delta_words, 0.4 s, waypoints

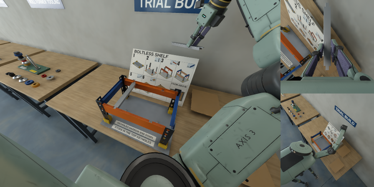R 266 152 525, -13 94 32, 87 -5 49, 21. Base. Head 23 45. Camera 501, 0 70 71, 100 0 0

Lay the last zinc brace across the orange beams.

R up 1 near 1 tipaway 0 close 20 B403537501 E499500
